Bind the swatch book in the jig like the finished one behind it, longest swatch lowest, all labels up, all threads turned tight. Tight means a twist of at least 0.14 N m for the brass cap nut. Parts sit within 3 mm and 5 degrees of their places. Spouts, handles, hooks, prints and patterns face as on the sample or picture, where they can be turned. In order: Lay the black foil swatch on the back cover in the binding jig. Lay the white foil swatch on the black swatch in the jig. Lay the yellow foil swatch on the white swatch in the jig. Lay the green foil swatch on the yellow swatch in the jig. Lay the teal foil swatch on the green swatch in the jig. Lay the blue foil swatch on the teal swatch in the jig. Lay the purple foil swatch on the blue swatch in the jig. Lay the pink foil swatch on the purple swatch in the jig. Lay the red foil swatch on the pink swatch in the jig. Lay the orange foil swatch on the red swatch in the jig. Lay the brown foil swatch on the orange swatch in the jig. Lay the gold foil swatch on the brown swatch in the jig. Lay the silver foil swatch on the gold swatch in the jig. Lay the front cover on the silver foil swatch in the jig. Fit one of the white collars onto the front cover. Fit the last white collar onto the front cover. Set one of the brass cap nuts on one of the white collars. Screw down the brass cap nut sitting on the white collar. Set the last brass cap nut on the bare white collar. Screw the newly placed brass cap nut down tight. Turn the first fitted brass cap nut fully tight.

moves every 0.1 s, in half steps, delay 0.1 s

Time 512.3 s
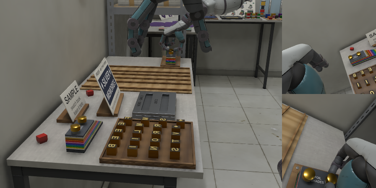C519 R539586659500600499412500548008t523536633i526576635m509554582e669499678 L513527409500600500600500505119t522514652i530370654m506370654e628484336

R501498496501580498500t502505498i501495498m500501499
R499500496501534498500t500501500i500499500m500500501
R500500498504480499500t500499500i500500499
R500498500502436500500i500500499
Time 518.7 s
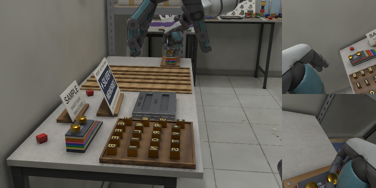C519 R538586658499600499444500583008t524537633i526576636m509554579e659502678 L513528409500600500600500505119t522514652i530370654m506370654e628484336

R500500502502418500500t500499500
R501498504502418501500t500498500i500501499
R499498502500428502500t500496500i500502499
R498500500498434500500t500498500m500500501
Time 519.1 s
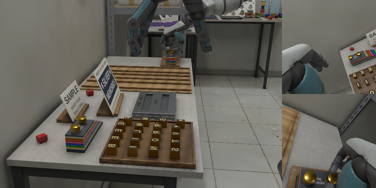C519 R539586658501600501412500547011t523535633i526578636m509553580e668499678 L513527409500600500600500505119t522514652i530370654m506370654e628484336

R499500502499438502500t500498500i500503500m500500502
R497498503499442502500t500501500i499503500m500500506
R497498503500446502500m500500508
R496498501500456502500t501502500i500501500m500500508
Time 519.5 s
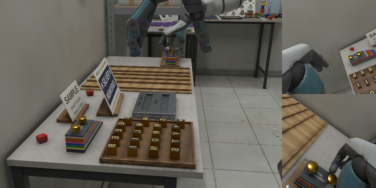C519 R538586658500600500400500503015t523532633i526581635m509553583e672498678 L513527409500600500600500505119t522514652i530370654m506370654e628484336

R498500500498476500500m500501505
Rm500501503
hold
hold
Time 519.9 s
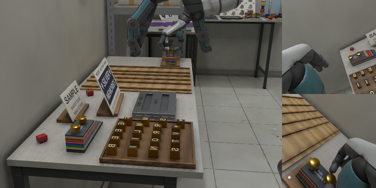C519 R538586658500600500402500482014t524533633i526582635m509554591e671498678 L513527409500600500600500505119t522514652i530370654m506370654e628484336

R500500500502478500500t500501500i500497500m500500501
R498500499502456500500t500501500i500495500
R496500499500446500500t500499500
R498500500500464500500t500499500i501495500
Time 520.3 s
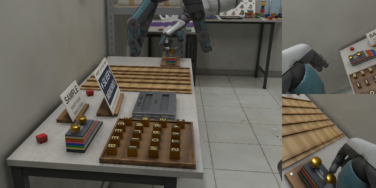C519 R538586658500600500405500467013t524534633i526580635m509554592e669499678 L513527409500600500600500505119t522514652i530370654m506370654e628484336

R500500502500498500500i501495500
R502498501498530499500i501495500
R504498499498546499500t500502499i500499499
R504500499500552500500t500505499i500497498m500500498
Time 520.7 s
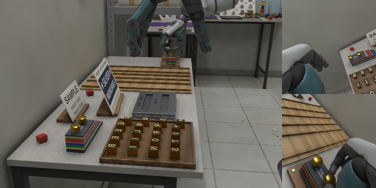C519 R537586658500600500407500462012t524532633i527575636m509554592e668499678 L513527409500600500600500505119t522514652i530370654m506370654e628484336

R502500501500554500500t501508497i501494496m500499496
R502500501500556500500t501508497i501493496
R502500500500556500500t501508497i502491496m500500496
R502498500500558500500m500500496
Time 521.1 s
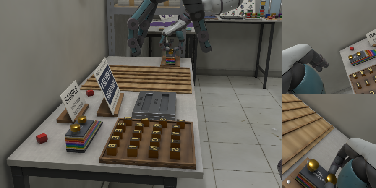C519 R538586658501600500400501501008t524536632i527575635m509553589e671498678 L513527409500600500600500505119t522514652i530370654m506370654e628484336

R502498500500562500500t501507498m500500496
R502500500500568500500m500500496
R501500498500574500500e462510503
R503502497500584500500m500500496
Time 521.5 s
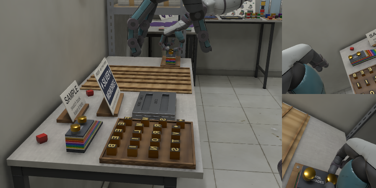C519 R538586658500600499410501545008t524536633i527575635m509553584e669499678 L513527409500600500600500505119t522514652i530370654m506370654e628484336

R503500497502594500500t501505498i501493497
R502500500501552498500t500502499i500497499m500500501
R500502500501496498500t500499500i500501500
R502500500501448498500
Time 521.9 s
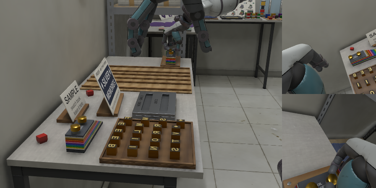C519 R538586658499600499444500583008t524536633i527575635m509553581e659502678 L513528409500600500600500505119t522514652i530370654m506370654e628484336

R502500500502418500500t500499500
R500500502502416501500t500499500i500500499
R499500502500426502500t500497500i500502499
R498500500498432500500m500500501
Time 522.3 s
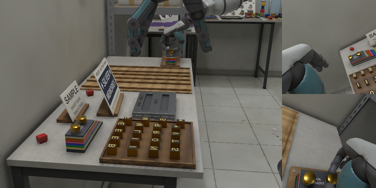C519 R539586658500600501412500548010t524535633i527578636m509554583e668499678 L513527409500600500600500505119t522514652i530370654m506370654e628484336

R498498500498438500500t500497500i500503500
R496498501499442502500t500499500i499504500m500500503
R496498501500444502500t500502500i499503500m500500506
R499500502500446502500t500503500i499497500m500501508
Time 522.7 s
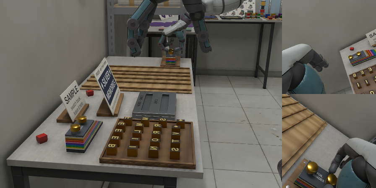C519 R538586658501600500400501504015t524532633i527581635m509553584e672498678 L513527409500600500600500505119t522514652i530370654m506370654e628484336

R498500500498446500500t500505500
R496500501498444500500t500505500i500495500
R496498499500446500500t500501500i501495500
R498500499500474500500t500499500i500499500
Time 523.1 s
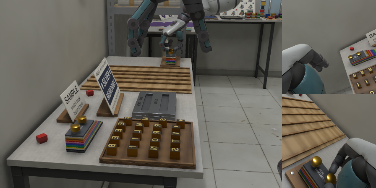C519 R538586658500600500407500464010t524536633i526578635m509554592e669499678 L513527409500600500600500505119t522514652i530370654m506370654e628484336

R498500500498510500500t500502498i500497498m500500499
R500500500498536500500t501507497i501496497m500499496
R502498500498548500500t500507497i501495497
R502498500500554500500m500500496
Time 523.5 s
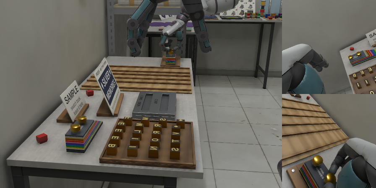C519 R538586658500600500407500464009t524536633i526577635m509554591e669499678 L513527409500600500600500505119t522514652i530370654m506370654e628484336

R501498498500554500500t501506498i501494498m500500496
R501498498500556500500t501508498i501493498m500500496
R501498498500558500500i501492498m500500496
R502498500500558500500i501492497m500500496
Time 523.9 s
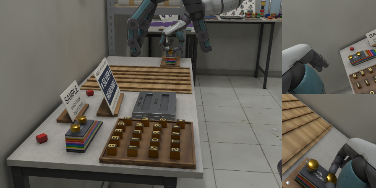C519 R538586658500600500400500503008t523537633i527576635m509554585e672498678 L513527409500600500600500505119t522514652i530370654m506370654e628484336

R502498500500564500500
R502500500500570500500t502508497m500500497
R501500498500576500500e455508503
R501500498500586498500m500501498
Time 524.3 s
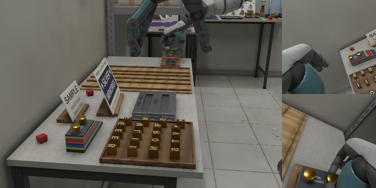C519 R538586659500600499412500548008t523537633i526576635m509554581e669500678 L513527409500600500600500505119t522514652i530370654m506370654e628484336

R503498497501586498500t502505498i501495498
R501500498504538499500t500501500i500499500m500500501
R500500500503482497500t500499500i500501500
R500500500501438498500
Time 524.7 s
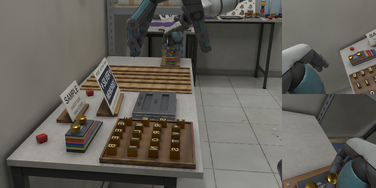C519 R538586658499600499443500582009t523537633i526577635m509555580e659502678 L513528409500600500600500505119t522514652i530370654m506370654e628484336

R500500502502416500500t500499500
R500498502500420502500t500498500i500500499
R499498502500430502500t500495500i500503499
R498500500499434502500t500497500m500500501
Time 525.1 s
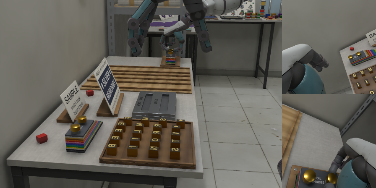C519 R539586658501600500410501544011t523535633i526579635m509554581e668499678 L513527409500600500600500505119t522514652i530370654m506370654e628484336

R498500500499438502500t500499500i500503500
R497498503499444502500t500502500m500499506
R497498503500446500500m500500508
R499500502500460500500t501501500m500500508
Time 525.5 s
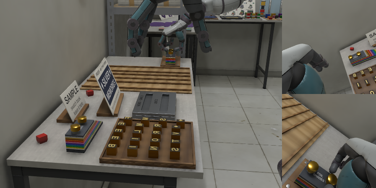C519 R538586658500600500400500501015t523532633i526582635m509554583e672498678 L513527409500600500600500505119t522514652i530370654m506370654e628484336

R498500500498482500500m500501506
R500500500498496500500
hold
Rm500500501
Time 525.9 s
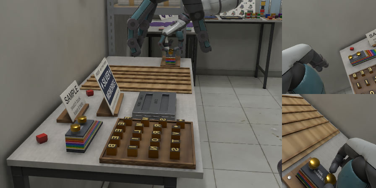C519 R538586658500600500402500482014t524533633i526582635m509554592e671498678 L513527409500600500600500505119t522514652i530370654m506370654e628484336

R500500498500486500500t500504500i500497500
R498500499500464500500t500505500i500496500
R496500501500450500500i500496500
R496500501500454500500t500498500i500496500
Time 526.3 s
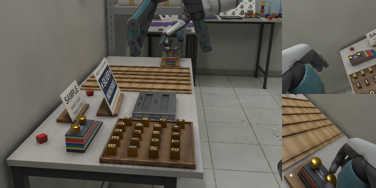C519 R538586658500600500404500471011t524536633i526580635m509554593e670499678 L513527409500600500600500505119t522514652i530370654m506370654e628484336

R498502500500484500500t500499500i500499500
R500500500500518500500t500503498i501497498m500500497
R502500500500542498500t500508497i501495497m500499496
R504498499500552500500t500505498i500496498
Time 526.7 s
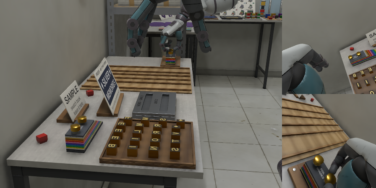C519 R537586658500600500409500459010t524535633i526577635m509554592e668499678 L513527409500600500600500505119t522514652i530370654m506370654e628484336

R502498500500554500500t501505498m500500496
R501498498498554500500t502506498i501495498m500500496
R501500498498554500500m500500496
R501500498500556500500t502508498i501493498m500500496
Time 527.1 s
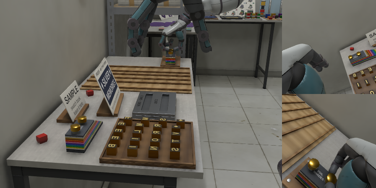C519 R538586658501600499400500496009t523536633i526577634m509554587e671498678 L513527409500600500600500505119t522514652i530370654m506370654e628484336

R501498498502558500500m500500496
R501500498502564500500m500500496
R501500498500572500500i501492497m500501497
R501500498500580500500e449514500
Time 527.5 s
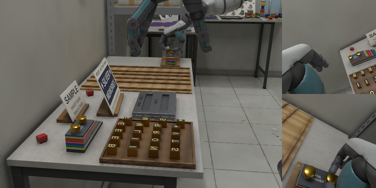C519 R538586659500600499408500538008t524537633i526577635m509554582e670499678 L513527409500600500600500505119t522514652i530370654m506370654e628484336

R503502497501588498500
R501500498501570498500t501504498i501495498
R500500498501522498500t500501500i500499500
R500500498504470499500t500499500i500501500m500499500
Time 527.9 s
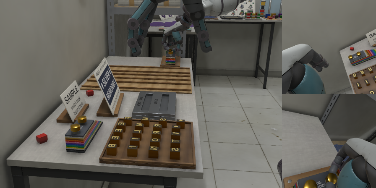C519 R539586658499600499442501582008t523537633i526577635m509555580e660502678 L513527409500600500600500505119t522514652i530370654m506370654e628484336

R500500500504432499500
R500500502502416500500t500499500i500501500
R499500502500422502500t500498500
R499500502499430502500t500495500i499504500
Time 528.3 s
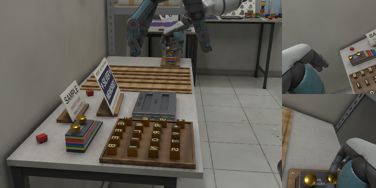C519 R538586658501600501416500554010t523536633i526579635m509554580e667500678 L513527409500600500600500505119t522514652i530370654m506370654e628484336

R498500500499436502500t500497500i499503499
R499498502499440502500t500499500m500500503
R499498502500444500500t501502500i500501500m500500507
R497500503500446500500t501501500i500500501m500501512
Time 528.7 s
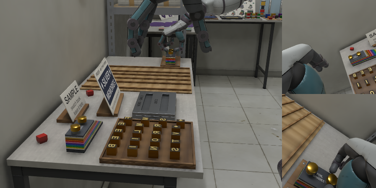C519 R538586658500600500400500509015t523532633i526582635m509554581e672498678 L513527409500600500600500505119t522514652i530370654m506370654e628484336

R496500501500446500500t501504500i501496500
R498500500500446500500t500505500
R498500499498444500500t500499500i501495500
R498500499498458500500t500498500i500495501
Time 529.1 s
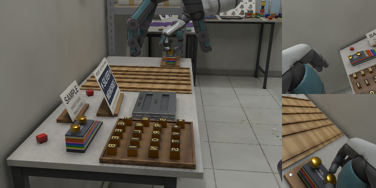C519 R538586658500600501405500469011t524535633i526579635m509555592e669499678 L513527409500600500600500505119t522514652i530370654m506370654e628484336

R498500500498492500500t500500499i499500500
R500500500500524498500t500505498i500498498m500500498
R502500501500544498500t500508498i501496497m500499496
R502500500498552500500t500508498i501494497
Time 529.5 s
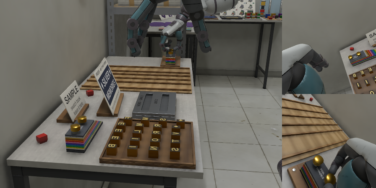C519 R537586658500600500408500460011t524534633i526577635m509555592e668499678 L513527409500600500600500505119t522514652i530370654m506370654e628484336

R501500498498554500500t501508497i501493497m500500496
R503500497500556500500t502508497i501493497m500500496
R501500498500556500500m500500496
R501498498500556500500i501492497m500500496
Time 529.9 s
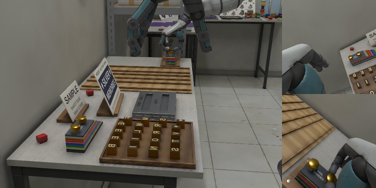C519 R538586659501600499400501498008t523537632i526576635m509554587e671498678 L513527409500600500600500505119t522514652i530370654m506370654e628484336

R501498498500558500500m500500496
R501500498500566500500
R501500498502574500500m500500497e464508503
R501500496502582500500
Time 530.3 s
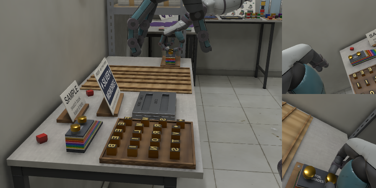C519 R538586659500600499409501540008t524537633i526576635m509554582e670499678 L513527409500600500600500505119t522514652i530370654m506370654e628484336

R501500496501592498500t502507498i501493497m500501498
R501500496501564498500t501503499i501496499m500501500
R500500498502512500500t499500500i500499500m500500501
R500500500502460500500t500499500i500501500
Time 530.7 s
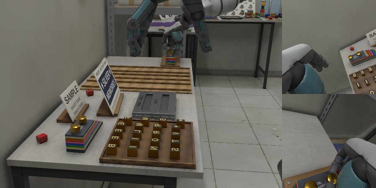C519 R538586658500600499443501582008t524537633i526577635m509555580e659502678 L513528409500600500600500505119t522514652i530370654m506370654e628484336

R502500500502426500500t500499500
R500498502502416501500t500498499i500501499
R499498502500424502500t500498500i500501499
R496500501500432502500t500498500i500500499
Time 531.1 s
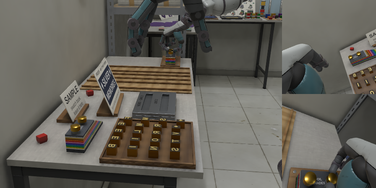C519 R538586658501600500414501551011t524535632i526579636m509555581e667500678 L513527409500600500600500505119t522514652i530370654m506370654e628484336

R496500501500436502500i500502499
R498498500499442502500i499503500m500499503
R499498502499446502500m500500507
R499498502498450500500m500500508
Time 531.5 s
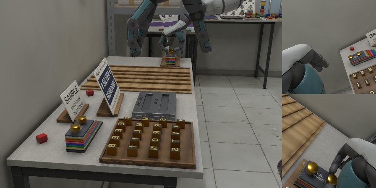C519 R538586658501600501400500507014t523533632i526581634m509554581e671498678 L513527409500600500600500505119t522514652i530370654m506370654e628484336

R499500502498468500500t501501501m500500507
R498500500m500500505
R500500498500498500500
hold
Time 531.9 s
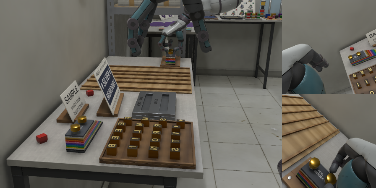C519 R538586658500600500402500483014t524534633i526582635m509554591e671498678 L513527409500600500600500505119t522514652i530370654m506370654e628484336

R500500500500496500500t500500499i500499501m500500501
R498500500500478500500t500500499i501496501
R498500500500458500500i501495500
R496500501500446500500i501495500
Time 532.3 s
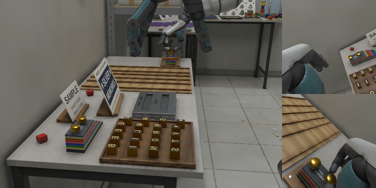C519 R538586658500600500403500476013t524534633i526581636m509554592e670498678 L513527409500600500600500505119t522514652i530370654m506370654e628484336

R498500500500464500500t500500501i500495500
R500500500500500500500i500495500
R502500500500530500500t500501500i500499499
R502500501500546500500t500504498i500497498m500500499
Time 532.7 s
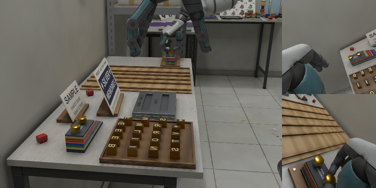C519 R537586658500600500410500455011t524533634i526575636m509554592e667500678 L513527409500600500600500505119t522514652i530370654m506370654e628484336

R502500501498552499500t500507497i501495497m500500496
R502500501498554500500t501508497i502493497
R502500500500556500500m500500496
R501498498500556500500t501508497i501491496m500500496
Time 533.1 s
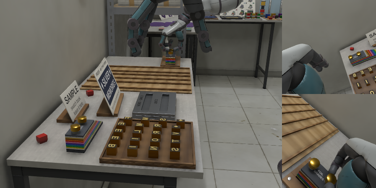C519 R538586659500600499400500490009t524536633i527575635m509554589e671498678 L513527409500600500600500505119t522514652i530370654m506370654e628484336

R501498498500558500500m500500496
R501498498500562500500m500500496
R501498498500568500500
R501500498500574500500m500500496
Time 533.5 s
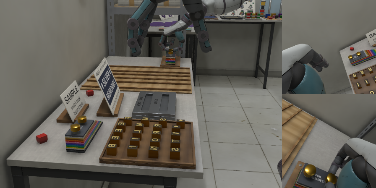C519 R538586659500600499405500533008t523536633i526575635m509554584e671499678 L513527409500600500600500505119t522514652i530370654m506370654e628484336

R501500498500584498500
R501500498501586498500t501506498i501493497e427524497
R501500498501548498500t501502499i501497499m500500501
R500498498503496497500t500499500i500500501m500500502
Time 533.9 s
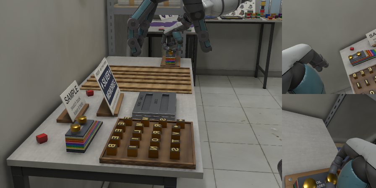C519 R539586659499600499439500579008t523536633i526576635m509554581e661503678 L513527409500600500600500505119t522514652i530370654m506370654e628484336

R501500498501448498500i500500499m500500502
R500500500502420500500t500499500i500500499
R500500502502416501500t500499500i500500499
R499498502500424502500t500497500i500502500
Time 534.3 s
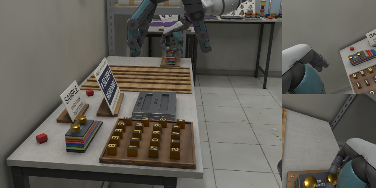C519 R538586658500600500420500560010t523535633i526577636m509554583e665501678 L513527409500600500600500505119t522514652i530370654m506370654e628484336

R498498500498430500500
R498498500498438500500i499503500
R498500500499444502500i499504500m500500504
R499500502499446502500t501501500m500500507
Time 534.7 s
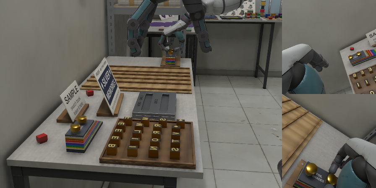C519 R538586658501600501401501513014t523532633i526580636m509554583e671498678 L513527409500600500600500505119t522514652i530370654m506370654e628484336

R499500502500446500500t501503500i501495500m499500509
R496500501500444500500t501505500i501495500
R496500499500444500500t500505500i501494500
R496500499498448500500t500499500i501495500
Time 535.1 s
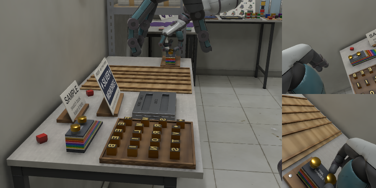C519 R538586658500600501404500473011t524534633i526578636m508554592e670499678 L513527409500600500600500505119t522514652i530370654m506370654e628484336

R498500500498478500500t500500499i500498499
R500500500498514499500t500504498i500496497m501500498
R502500500500538498500t501509497i501494496m501500496
R502498500500550500500
